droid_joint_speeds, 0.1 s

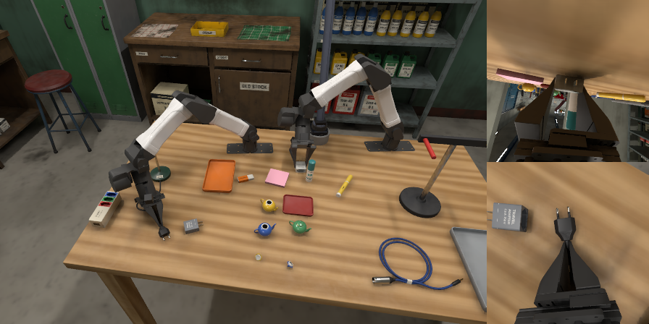R joints -52 48 73 53 59 97, 458 -606 15, 47 23 -85, 53 -84 6, 7. L joints 85 30 96 44 137 77, 187 -103 14, 74 -5 -68, 7 100 0, 39. Camera 1047 -322 821, -74 -1 -67, 1 100 -1

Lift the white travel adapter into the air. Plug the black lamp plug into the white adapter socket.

[0.00, -0.01, -0.19, 0.31, 0.01, -0.08, 0.97, 0.00, -0.01, -0.26, 0.19, 0.00, -0.14, 0.54]
